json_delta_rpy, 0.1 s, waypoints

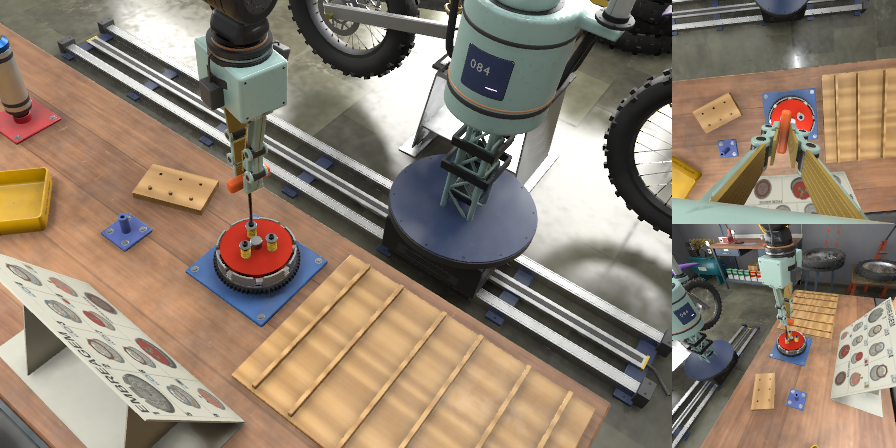R 917 -70 220, 0 0 -100, 23 97 0, 16. Base. Camera 1454 472 960, -55 -37 -75, -61 79 6

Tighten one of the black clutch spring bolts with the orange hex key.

{"arm": {"position": {"x": 0.2, "y": 0.4, "z": 0.4}, "rotation": {"roll": 0.0, "pitch": 0.0, "yaw": 29.7}, "grip": 0.01}, "base": {"forward": 0.0, "left": 0.7, "turn_left": 0.0}}
